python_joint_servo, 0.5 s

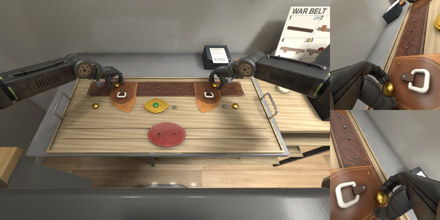R joints 79 52 -100 87 78 -37 11, 589 -242 34, -4 -1 -100, 87 48 -4, 37, tips 12 14 105, 20 64 105, 5 65 106, -8 34 52, -18 33 48. L joints 75 53 -95 87 80 -35 -2, 590 232 34, 4 2 -100, -79 62 -2, 38, tips 12 -14 104, 20 -65 105, 5 -64 105, -8 -34 54, -18 -33 48. Torso joints 797. Base. Head 0 58. Camera 123 0 552, 53 0 -85, 0 -100 0
right.servo_j([1.386, 0.914, -1.749, 1.520, 1.357, -0.643, 0.199])
right.gripper.move(0.037)
right.move_thumb(0.012, 0.014, 0.105)
right.move_index(0.020, 0.064, 0.105)
right.move_middle(0.005, 0.065, 0.106)
right.move_ring(-0.008, 0.034, 0.052)
right.move_little(-0.018, 0.033, 0.048)
left.servo_j([1.307, 0.923, -1.652, 1.521, 1.405, -0.606, -0.040])
left.gripper.move(0.038)
left.move_thumb(0.012, -0.014, 0.104)
left.move_index(0.020, -0.065, 0.105)
left.move_middle(0.005, -0.064, 0.105)
left.move_ring(-0.008, -0.034, 0.054)
left.move_little(-0.018, -0.033, 0.048)
torso.move(0.797)
base.move(0.000, 0.000, 0.000)
head.move(-0.002, 1.011)

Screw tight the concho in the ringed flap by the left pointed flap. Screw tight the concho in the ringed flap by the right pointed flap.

right.servo_j([1.260, 0.759, -1.494, 1.079, 2.054, -1.057, -1.201])
right.gripper.move(0.038)
right.move_thumb(0.013, 0.014, 0.105)
right.move_ring(-0.008, 0.034, 0.055)
right.move_little(-0.018, 0.032, 0.050)
left.servo_j([1.235, 0.867, -1.580, 1.706, 0.633, -1.033, 1.271])
left.gripper.move(0.037)
left.move_thumb(0.013, -0.015, 0.105)
left.move_index(0.020, -0.064, 0.105)
left.move_ring(-0.008, -0.034, 0.055)
left.move_little(-0.018, -0.033, 0.049)
torso.move(0.796)
